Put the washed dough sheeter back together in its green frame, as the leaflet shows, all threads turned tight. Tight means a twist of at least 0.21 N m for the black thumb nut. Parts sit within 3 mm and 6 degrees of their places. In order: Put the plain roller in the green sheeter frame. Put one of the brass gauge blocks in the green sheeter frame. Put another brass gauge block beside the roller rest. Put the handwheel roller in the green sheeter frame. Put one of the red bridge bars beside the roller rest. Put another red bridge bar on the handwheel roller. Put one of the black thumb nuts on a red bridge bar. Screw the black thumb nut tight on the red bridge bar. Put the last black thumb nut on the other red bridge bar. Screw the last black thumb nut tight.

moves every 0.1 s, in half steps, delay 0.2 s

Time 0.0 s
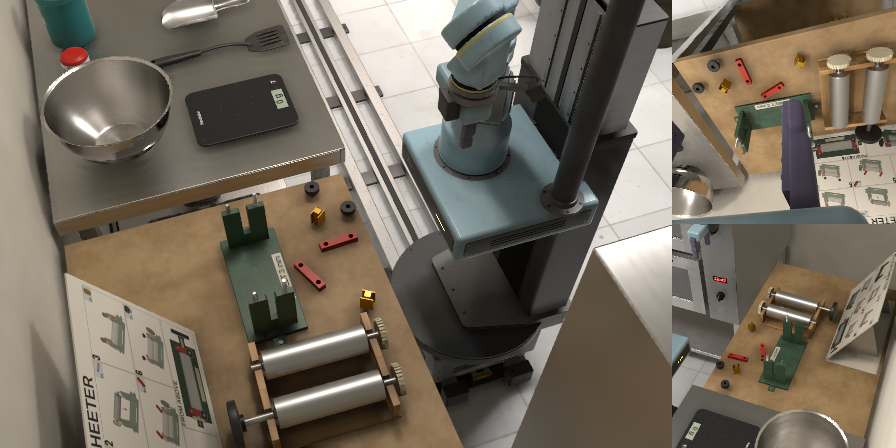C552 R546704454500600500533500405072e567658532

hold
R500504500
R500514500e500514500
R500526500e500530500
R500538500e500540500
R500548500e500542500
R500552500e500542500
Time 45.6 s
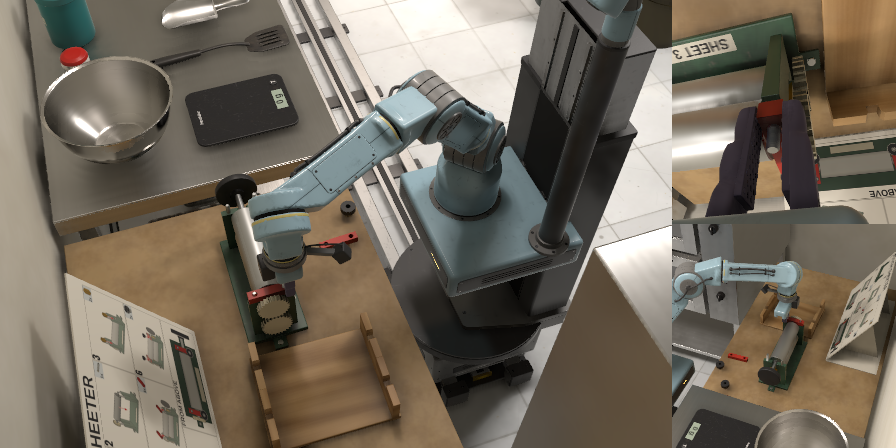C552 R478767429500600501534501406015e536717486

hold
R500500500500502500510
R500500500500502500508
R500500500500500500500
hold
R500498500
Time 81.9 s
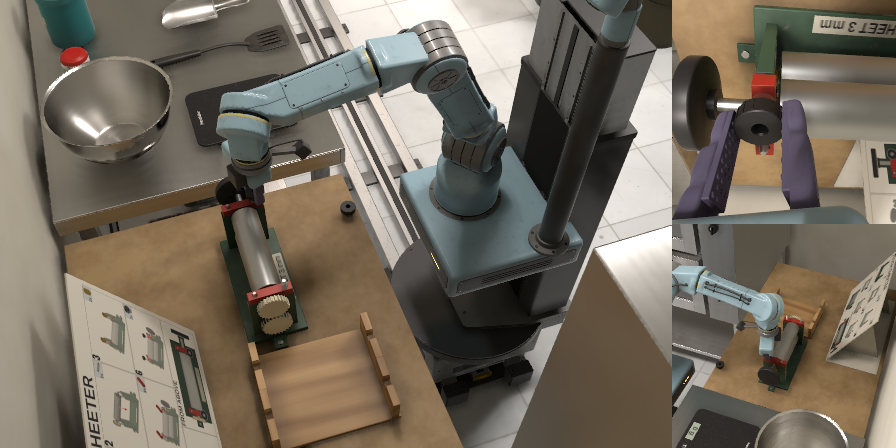C552 R461762474500600500550500414029e538705504

R494500499498554499500e499508483
R498500496500512500500
R504502498500464500500
R513502498500426500500
R513500505500404500500
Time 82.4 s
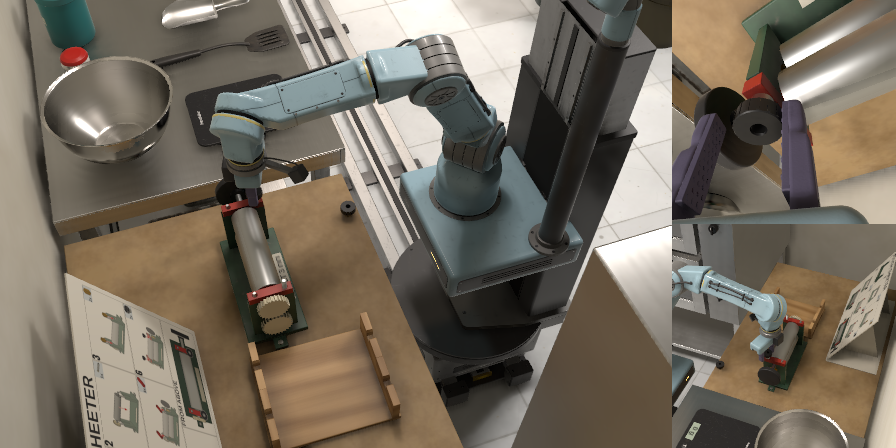C552 R460762473500600500505500400041e538708498

R514500508500394500500
R512498512499394502500
R511498513499394502500
R508500514502396501500e503490523
R503500514502400501500e500494519
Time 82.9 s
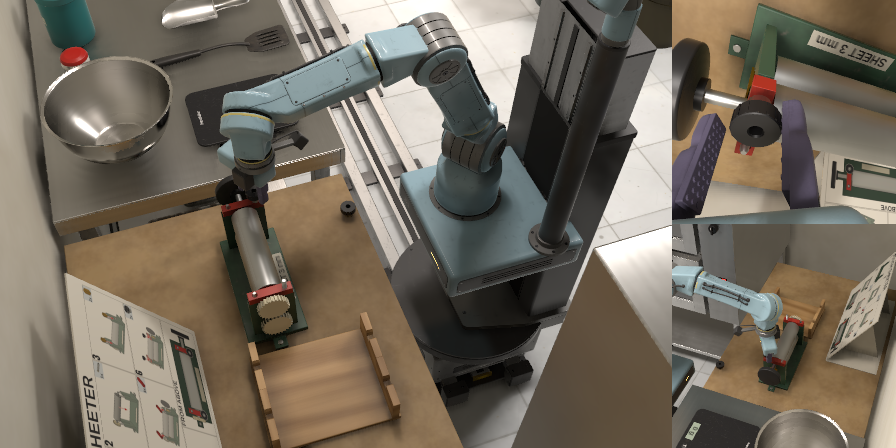C552 R463762475500600499584500446041e538704507

R499500513500402500500e497494521
R494500515500410500479e494496518
R493500508500438500500
hold
R500500496500524500500
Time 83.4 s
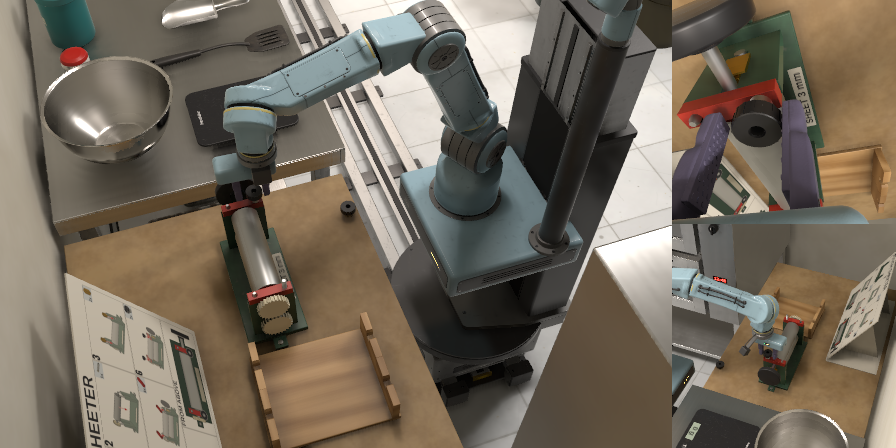C552 R463762479500600500593500536030e537702513

R502500492500566500500
R502500489498590499500
R501500487500600500500
R497500486500604500500
R494500487500608500500e505512468
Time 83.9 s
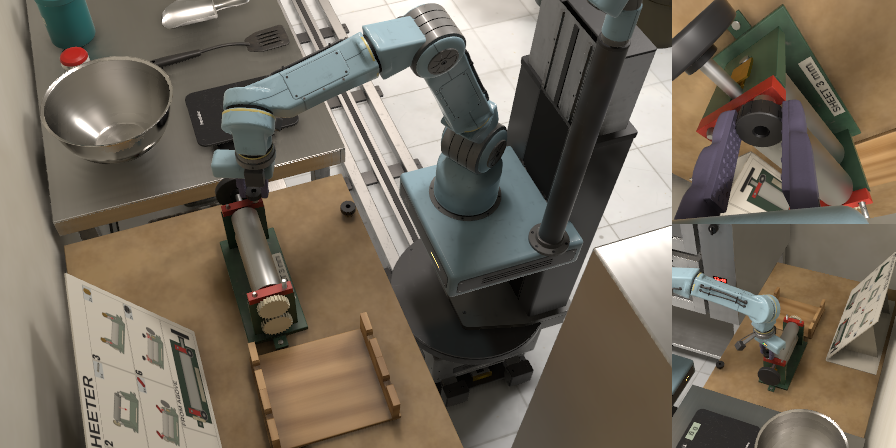C552 R463762477500600500599500487028e537703511

R493500489500610500500e504514465
R489500491500608500500e501514468
R488500493500608500500e499514467
R486500496500612500500e500516465
R484500500500614500500e498518464
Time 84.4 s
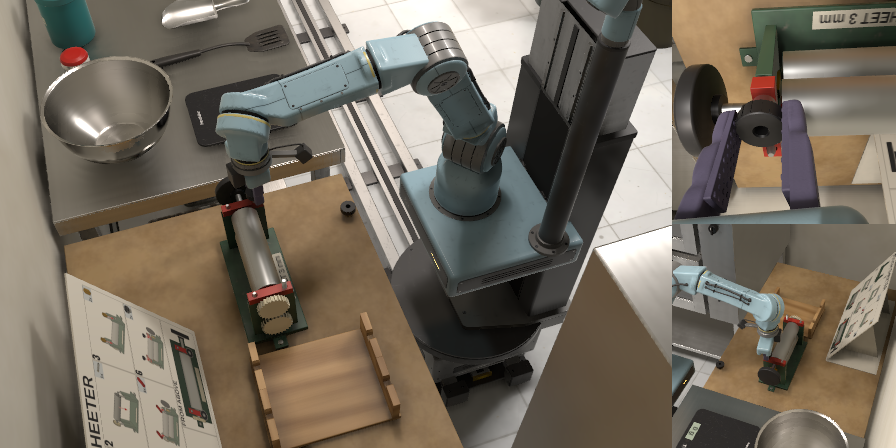C552 R461762474500600500540500408028e538706503

R485500502500614500500e498520464
R485500505500614500500e499522462
R488500509500614500500e500524461
R488500512500616500500e500526461
R492500514500616500500e500528461
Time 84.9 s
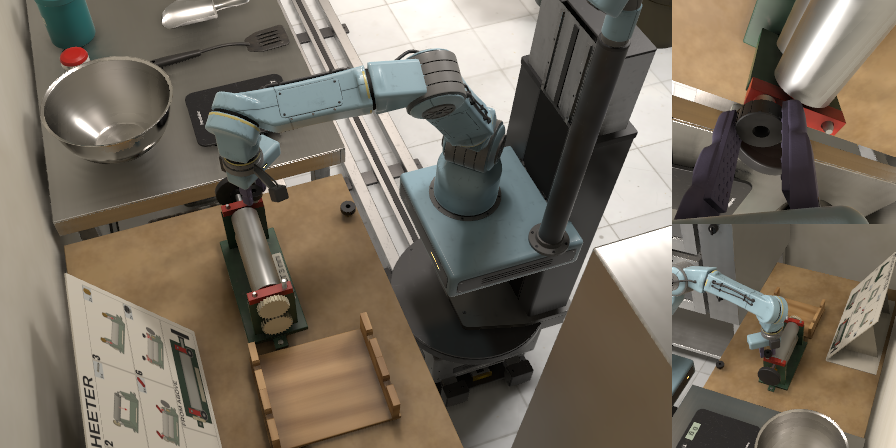C552 R458762474500600500438500422028e538711493

R495500516500614500500e501528459
R498500515500612500500e501532456
R501500517500614500500e500536453
R504500516501616498500
R507500516501612498500
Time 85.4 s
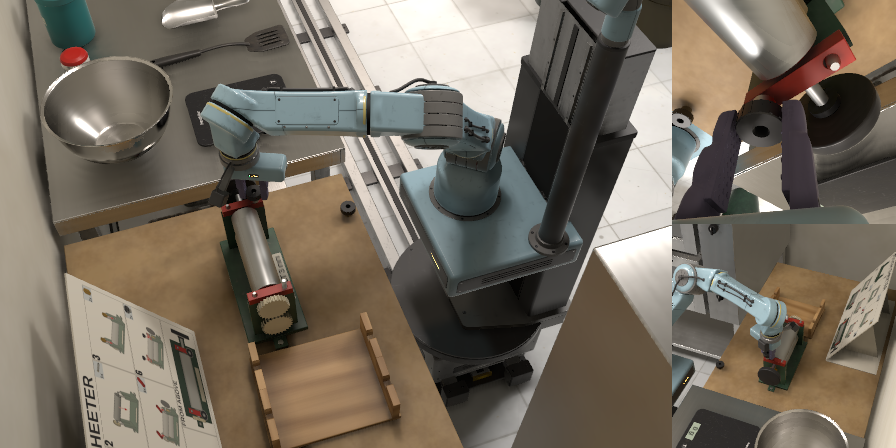C552 R456762478499600500402499519028e538719482

R509500512500602500500
R508500510500582500500
R503502502500542500500
R500502500500514500500
hold
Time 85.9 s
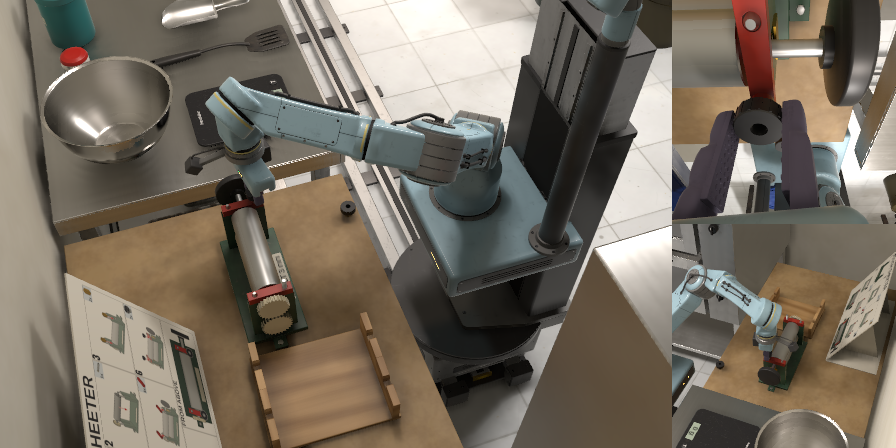C552 R458762480499600500453500588029e537729471

hold
R503502502500528500500
R505502503501556498500
R506502501501564498500
R505502503502558501500
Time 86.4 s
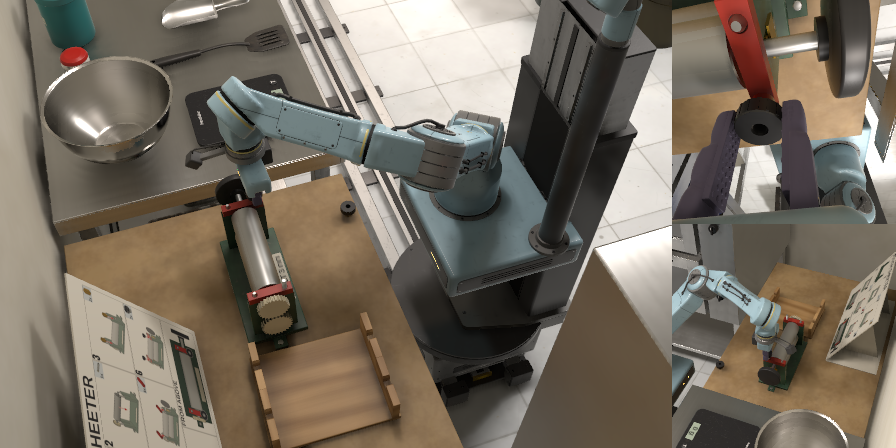C552 R459762481499600499468500595028e537730470

R505502503500538500490
hold
hold
hold
hold
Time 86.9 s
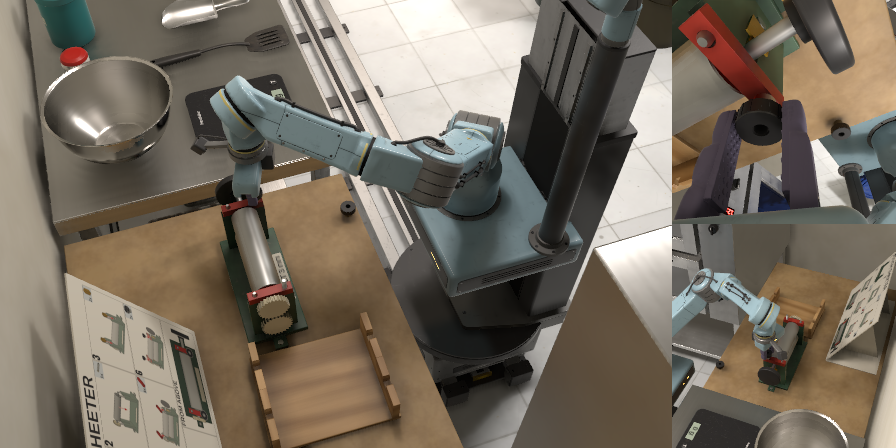C552 R460762481500600499500501600028e536735466

R499502502502504501510
R499502502502504501509
R500500500500502500500
hold
R501490503500498500500
R503472507500494500500
R515470509500476500500
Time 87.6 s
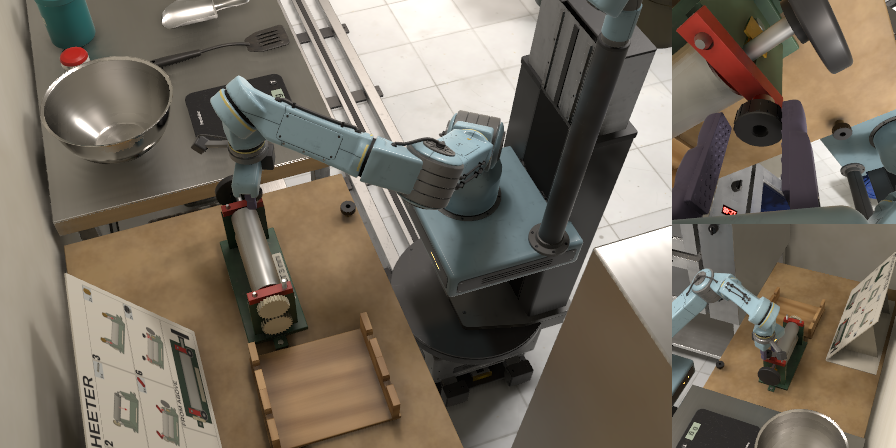C552 R460762481499600500502500600037e536736466

R533488511500448500500
R544506512500428500500e556460515
R547514514500422500500e560460517
R548518513501422498500
R550518514501420498500
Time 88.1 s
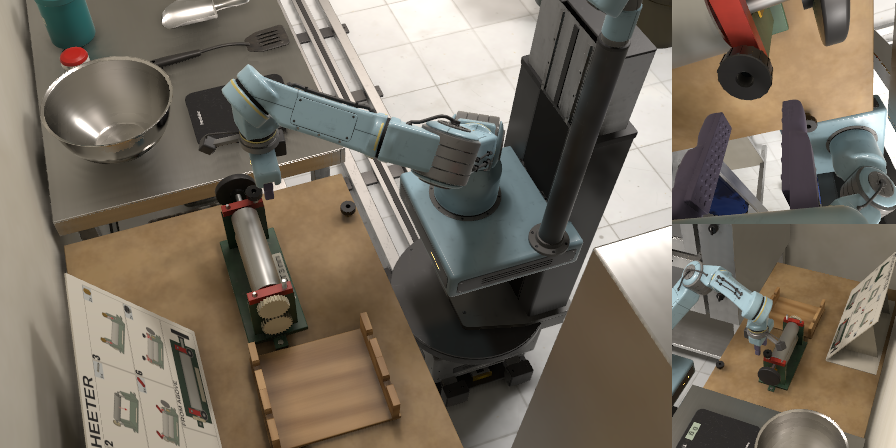C552 R466758483499600499467500594037e544727470

R546520513500424500504
R547522512500424500500
R548524513500422500500
R547526514500422500500
R547530514500424500500
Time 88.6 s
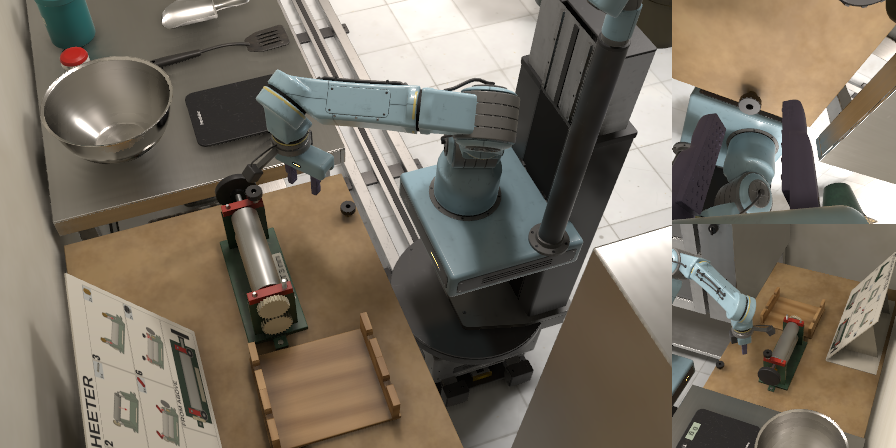C552 R479764487500600500411500546041e561715479

R548534513500424500500
R548546513500422500500
R544560512501426498500
R536562510501442498500
R522556506500466500500
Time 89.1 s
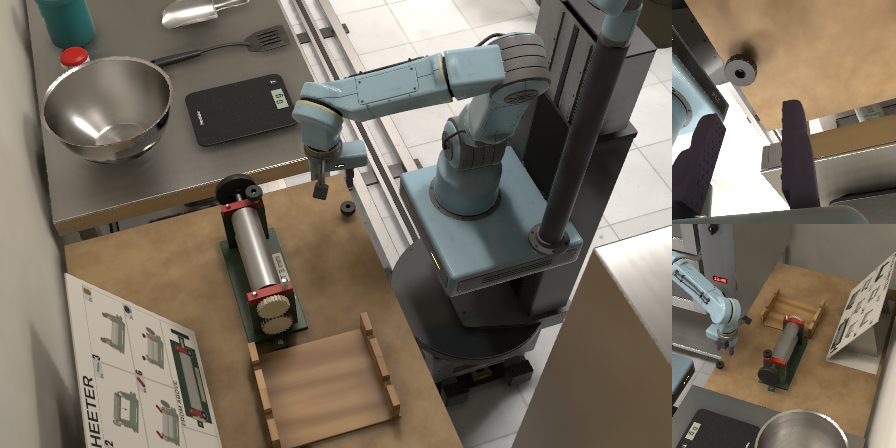C552 R492774491499600499404499472041e572703497

R511540502500486500500
R503518502
R502502501500500500500
R500500500
hold
